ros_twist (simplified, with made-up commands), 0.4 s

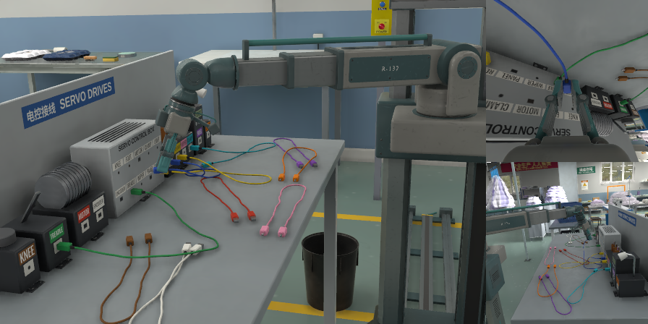R 426 -648 110, 20 -32 -93, 85 53 0, 14. Base. Camera 1686 -49 537, -91 -29 -30, -29 96 -4

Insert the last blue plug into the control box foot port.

twist: {linear: {x: 0.013, y: -0.010, z: 0.016}, angular: {x: 0.00, y: 0.00, z: -0.67}}
gripper: {position: 0.000}
cmd_vel: {linear: {x: 0.000, y: 0.000}, angular: {z: 0.000}}
